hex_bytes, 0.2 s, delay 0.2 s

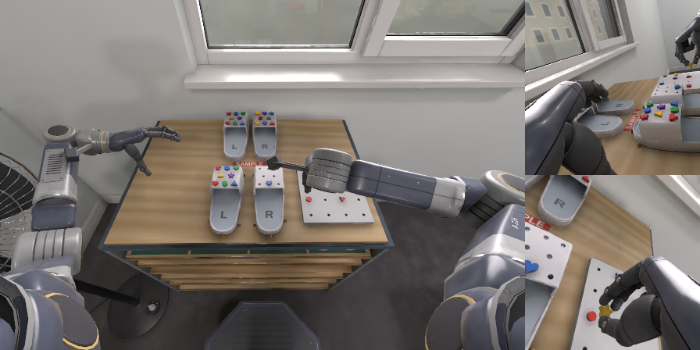R 129 488 345, 1 100 1, 24 -1 97, 11, tips 14 32 124, 25 57 127, 6 59 125, -10 40 62, -21 39 56. L -298 465 433, 65 76 -8, -67 52 -52, 96, tips 15 23 117, 21 -116 118, 4 -117 119, -12 -117 115, -28 -114 95. Base. Head 0 52. Camera 622, 0 79 61, 100 0 0

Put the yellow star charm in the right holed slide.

A428628057FD80B6CAFFF8008008008008008008008008008008008008008008008008037FE800800800011800800800800800800800800800800800800800800800800800800800800
